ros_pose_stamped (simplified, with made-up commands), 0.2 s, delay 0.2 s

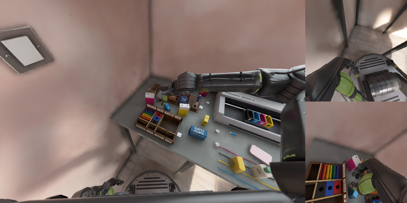R 475 -61 925, 1 5 -100, 87 49 4, 14, tips 15 32 125, 23 61 125, 7 61 125, -10 40 66, -21 40 59. L 109 187 555, -40 -54 -74, -85 -8 52, 96, tips 15 12 123, 21 -106 124, 4 -106 125, -13 -107 122, -28 -104 102. Base. Head -2 48. Camera 99 -3 1344, 67 -2 -74, -3 -100 0
right_pose: {position: {x: 0.4745, y: -0.0609, z: 0.9250}, orientation: {x: -0.505, y: -0.863, z: -0.026, w: 0.007}}
right_gripper: {position: 0.0141}
right_thumb: {thumb_x: 0.0149, thumb_y: 0.0321, thumb_z: 0.1248}
right_index: {index_x: 0.0233, index_y: 0.0613, index_z: 0.1252}
right_middle: {middle_x: 0.0068, middle_y: 0.0610, middle_z: 0.1254}
right_ring: {ring_x: -0.0103, ring_y: 0.0401, ring_z: 0.0660}
right_little: {little_x: -0.0213, little_y: 0.0396, little_z: 0.0591}
left_pose: {position: {x: 0.1092, y: 0.1868, z: 0.5555}, orientation: {x: 0.735, y: -0.574, z: 0.010, w: 0.362}}
left_gripper: {position: 0.0960}
left_thumb: {thumb_x: 0.0150, thumb_y: 0.0120, thumb_z: 0.1231}
left_index: {index_x: 0.0211, index_y: -0.1057, index_z: 0.1242}
left_middle: {middle_x: 0.0040, middle_y: -0.1062, middle_z: 0.1253}
left_ring: {ring_x: -0.0126, ring_y: -0.1069, ring_z: 0.1215}
left_little: {little_x: -0.0282, little_y: -0.1044, little_z: 0.1022}
base: {forward: 0.0000, left: 0.0000, turn_left: 0.000}
head: {pan: -0.034, tilt: 0.834}

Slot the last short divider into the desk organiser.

right_pose: {position: {x: 0.5220, y: -0.0600, z: 0.9259}, orientation: {x: -0.626, y: -0.779, z: -0.017, w: 0.005}}
right_gripper: {position: 0.0138}
right_thumb: {thumb_x: 0.0150, thumb_y: 0.0320, thumb_z: 0.1248}
right_index: {index_x: 0.0237, index_y: 0.0617, index_z: 0.1250}
right_middle: {middle_x: 0.0068, middle_y: 0.0612, middle_z: 0.1255}
right_ring: {ring_x: -0.0104, ring_y: 0.0397, ring_z: 0.0657}
right_little: {little_x: -0.0210, little_y: 0.0396, little_z: 0.0591}
left_pose: {position: {x: 0.1090, y: 0.1869, z: 0.5556}, orientation: {x: 0.735, y: -0.574, z: 0.009, w: 0.361}}
base: {forward: 0.0000, left: -0.0002, turn_left: 0.000}
